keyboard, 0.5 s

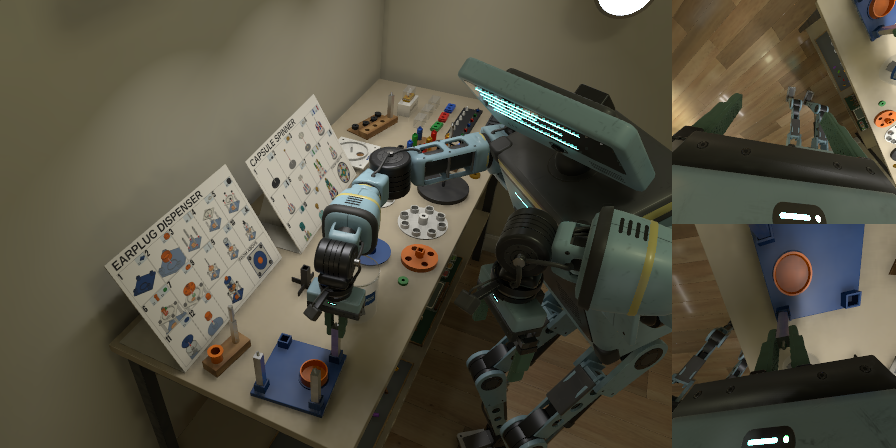R 6 934 789, 0 100 0, -94 0 33, 15. L 254 692 561, 0 100 1, -24 -1 97, 110. Base. Camera 1048, 0 63 78, 100 -1 0

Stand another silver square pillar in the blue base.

R> z13
